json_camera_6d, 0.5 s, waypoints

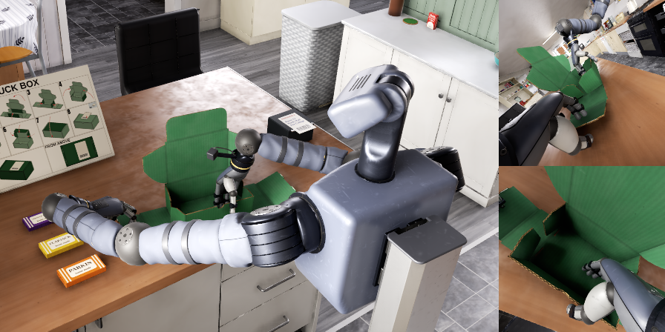R -62 122 1825, 3 99 11, -50 -8 86, 77, tips 19 13 125, 22 106 124, 4 103 125, -12 104 122, -28 103 103. L -343 175 1747, 24 65 73, -76 59 -28, 35, tips 15 -22 125, 24 -72 125, 6 -73 125, -10 -40 66, -21 -39 60. Base. Camera 2129, 6 -82 -57
{"right": {"position": [-0.062, 0.122, 1.825], "rotation": [-0.863, 0.083, -0.499, -0.505, -0.075, 0.860], "gripper": 0.077, "thumb": [0.019, 0.013, 0.125], "index": [0.022, 0.106, 0.124], "middle": [0.004, 0.103, 0.125], "ring": [-0.012, 0.104, 0.122], "little": [-0.028, 0.103, 0.103]}, "left": {"position": [-0.343, 0.175, 1.747], "rotation": [0.612, 0.481, -0.628, -0.755, 0.591, -0.283], "gripper": 0.035, "thumb": [0.015, -0.022, 0.125], "index": [0.024, -0.072, 0.125], "middle": [0.006, -0.073, 0.125], "ring": [-0.010, -0.040, 0.066], "little": [-0.021, -0.039, 0.060]}, "base": [0.000, 0.000, 0.000]}

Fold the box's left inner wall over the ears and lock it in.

{"right": {"position": [-0.061, 0.132, 1.832], "rotation": [-0.863, 0.076, -0.499, -0.503, -0.034, 0.864], "gripper": 0.079, "thumb": [0.019, 0.013, 0.125], "index": [0.022, 0.106, 0.124], "middle": [0.004, 0.110, 0.124], "ring": [-0.013, 0.111, 0.120], "little": [-0.028, 0.104, 0.102]}, "left": {"position": [-0.320, 0.162, 1.754], "rotation": [0.563, 0.496, -0.661, -0.788, 0.564, -0.248], "gripper": 0.035, "thumb": [0.015, -0.022, 0.125], "index": [0.024, -0.073, 0.125], "middle": [0.006, -0.073, 0.125], "ring": [-0.010, -0.040, 0.066], "little": [-0.021, -0.038, 0.060]}, "base": [0.000, 0.000, 0.001]}
